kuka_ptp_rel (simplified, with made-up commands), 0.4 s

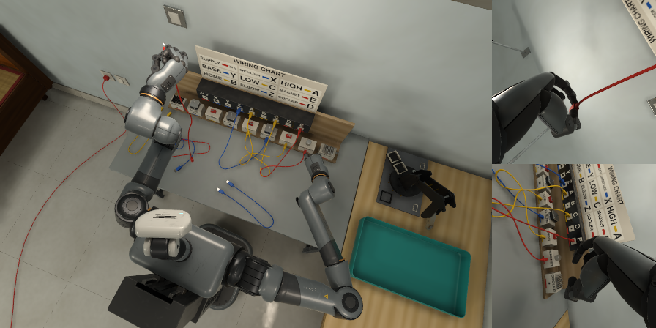R joints 5 84 -14 130 46 -40 3, 569 -299 1006, 47 -25 -84, 66 73 15, 16, tips 17 24 108, 26 69 109, 6 44 74, -13 40 66. L joints 74 23 -4 123 -3 -104 -57, 509 232 1494, 75 66 -3, -65 73 -22, 1, tips 16 -32 108, 25 -55 110, 6 -46 63, -14 -43 56. Torso joints 646. Base. Camera 95 -193 2108, 31 14 -94, 41 -91 0

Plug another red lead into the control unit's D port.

R: GRIP(16.2)
L: GRIP(0.0)
